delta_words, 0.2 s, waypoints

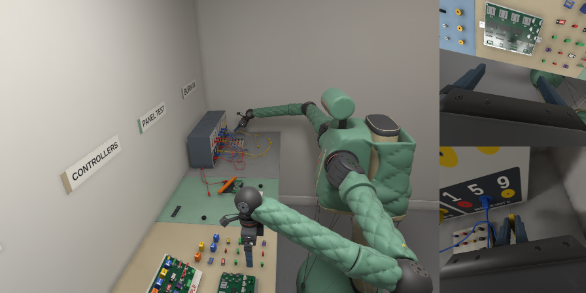R 55 903 2388, -68 72 14, 21 0 98, 11. L 39 731 748, 0 100 0, 20 0 98, 110. Base. Camera 987, -4 40 91, 100 10 0

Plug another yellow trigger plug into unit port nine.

R left 13 down 12 away 3 tipaway 0 close 11 L right 0 B500500500
